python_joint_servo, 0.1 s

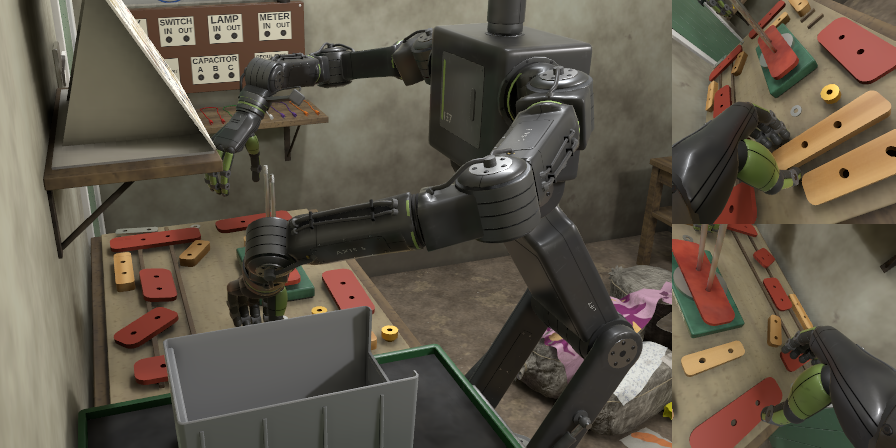R joints 63 63 -62 115 71 -62 15, 474 -217 119, 0 0 -100, 81 58 0, 78, tips 14 0 124, 21 94 126, 4 93 125, -13 94 121, -28 93 108. L joints 80 48 -96 75 124 -61 -75, 514 221 29, 0 0 -100, -3 100 0, 41, tips 15 -19 125, 21 -75 125, 4 -75 125, -12 -76 121, -27 -78 109. Torso joints 465. Base. Camera 701 1181 630, -27 -88 -40, -95 30 -1
right.servo_j([1.099, 1.098, -1.090, 2.008, 1.245, -1.079, 0.257])
right.gripper.move(0.078)
right.move_thumb(0.014, 0.000, 0.124)
right.move_index(0.021, 0.094, 0.126)
right.move_middle(0.004, 0.093, 0.125)
right.move_ring(-0.013, 0.094, 0.121)
right.move_little(-0.028, 0.093, 0.108)
left.servo_j([1.396, 0.832, -1.680, 1.304, 2.165, -1.056, -1.309])
left.gripper.move(0.041)
left.move_thumb(0.015, -0.019, 0.125)
left.move_index(0.021, -0.075, 0.125)
left.move_middle(0.004, -0.075, 0.125)
left.move_ring(-0.012, -0.076, 0.121)
left.move_little(-0.027, -0.078, 0.109)
torso.move(0.465)
base.move(0.000, 0.000, 0.000)

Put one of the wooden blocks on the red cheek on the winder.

right.move_thumb(0.015, 0.000, 0.124)
right.move_index(0.021, 0.093, 0.126)
right.move_middle(0.004, 0.094, 0.125)
left.servo_j([1.395, 0.836, -1.678, 1.301, 2.166, -1.060, -1.315])
left.gripper.move(0.030)
left.move_thumb(0.015, -0.025, 0.125)
left.move_index(0.021, -0.070, 0.125)
left.move_middle(0.004, -0.070, 0.125)
left.move_ring(-0.012, -0.071, 0.121)
left.move_little(-0.027, -0.072, 0.109)
